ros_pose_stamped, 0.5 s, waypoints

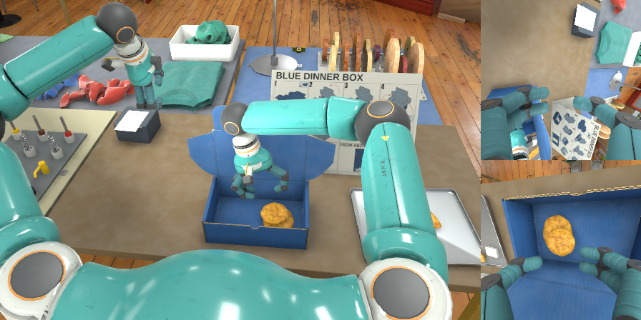R 482 -47 105, 0 -25 -97, 1 97 -25, 50, tips 0 -34 131, 12 33 132, -12 33 132. L 573 210 340, 45 -3 -89, 89 -3 45, 32, tips 0 25 129, 12 -24 131, -12 -24 130. Base. Camera -196 -77 805, 75 10 -65, 9 -99 -5
right_pose: {position: {x: 0.4823, y: -0.0466, z: 0.1051}, orientation: {x: -0.005, y: -0.992, z: 0.128, w: 0.001}}
right_gripper: {position: 0.0501}
right_thumb: {thumb_x: 0.0000, thumb_y: -0.0341, thumb_z: 0.1307}
right_index: {index_x: 0.0115, index_y: 0.0330, index_z: 0.1318}
right_middle: {middle_x: -0.0115, middle_y: 0.0330, middle_z: 0.1321}
left_pose: {position: {x: 0.5733, y: 0.2100, z: 0.3397}, orientation: {x: 0.702, y: 0.674, z: 0.155, w: 0.173}}
left_gripper: {position: 0.0320}
left_thumb: {thumb_x: 0.0000, thumb_y: 0.0252, thumb_z: 0.1294}
left_index: {index_x: 0.0115, index_y: -0.0239, index_z: 0.1308}
left_middle: {middle_x: -0.0115, middle_y: -0.0239, middle_z: 0.1304}
base: {forward: 0.0000, left: 0.0000, turn_left: 0.000}

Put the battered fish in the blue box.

right_pose: {position: {x: 0.4618, y: -0.2227, z: 0.1059}, orientation: {x: 0.128, y: -0.989, z: 0.069, w: 0.002}}
right_thumb: {thumb_x: 0.0000, thumb_y: -0.0341, thumb_z: 0.1308}
right_index: {index_x: 0.0115, index_y: 0.0325, index_z: 0.1316}
right_middle: {middle_x: -0.0115, middle_y: 0.0329, middle_z: 0.1317}
left_pose: {position: {x: 0.5736, y: 0.2096, z: 0.3396}, orientation: {x: 0.702, y: 0.674, z: 0.155, w: 0.172}}
left_gripper: {position: 0.0323}
left_thumb: {thumb_x: 0.0000, thumb_y: 0.0258, thumb_z: 0.1302}
left_index: {index_x: 0.0115, index_y: -0.0240, index_z: 0.1307}
left_middle: {middle_x: -0.0115, middle_y: -0.0234, middle_z: 0.1303}
base: {forward: 0.0000, left: 0.0001, turn_left: 0.000}
